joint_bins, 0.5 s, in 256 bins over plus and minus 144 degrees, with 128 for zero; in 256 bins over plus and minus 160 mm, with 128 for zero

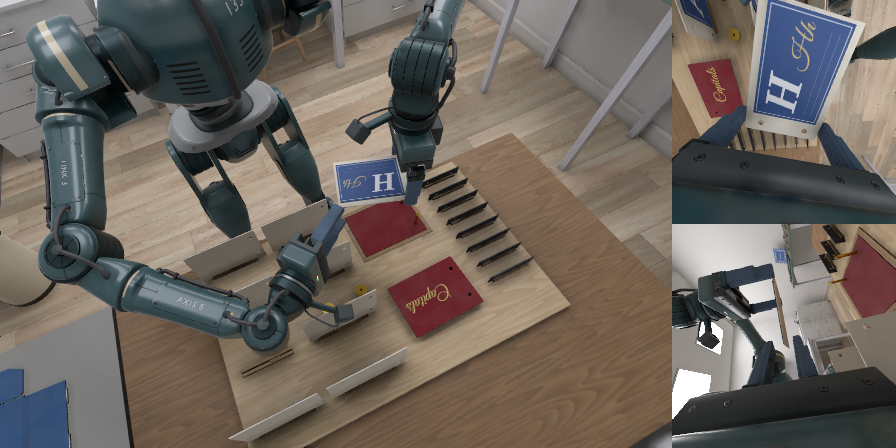R joints 73 26 -83 64 -14 79 -9, 479 4 188, -44 90 -3, 3 -2 -100, 26. L joints 111 35 -104 95 107 -86 118, 480 148 193, 1 -1 -100, -87 49 -1, 99. Torso joints 387. Base. Camera 750 -141 700, -45 23 -86, 58 81 -8

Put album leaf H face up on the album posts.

138 142 126 152 107 120 121 60 127 129 126 130 126 130 137 217 128 128 128 128
